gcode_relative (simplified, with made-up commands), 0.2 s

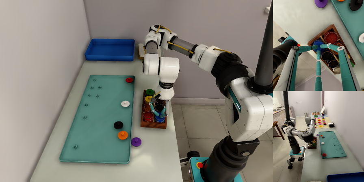R 379 -99 67, 2 -3 -100, 34 -94 4, 8, tips 0 -7 198, 10 7 198, -10 6 198. Base. Camera 482 488 753, 2 -74 -67, -100 -3 0

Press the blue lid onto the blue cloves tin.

G91 G1 X0.4 Y0.2 Z11.0 A0.0 B0.0 C0.0 S0.0
M100 (thumb) 0.0 -14.6 6.7
M100 (index) 20.0 11.8 10.6
M100 (middle) -20.1 12.3 10.6
